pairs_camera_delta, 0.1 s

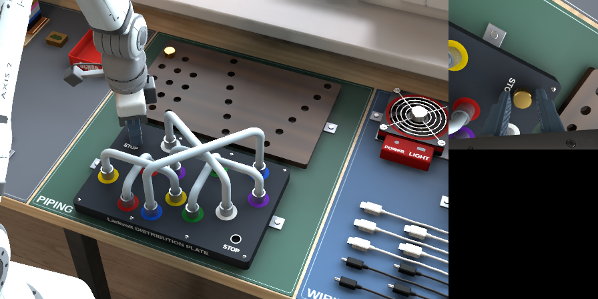R -161 -32 1253, 1 67 75, -19 -73 65, 30. Camera 939, -1 -67 -74

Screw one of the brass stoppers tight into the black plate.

position x=+0 y=-1 z=+0 rotation rx=+0.0 ry=+0.3 rz=+0.4 grip=-30
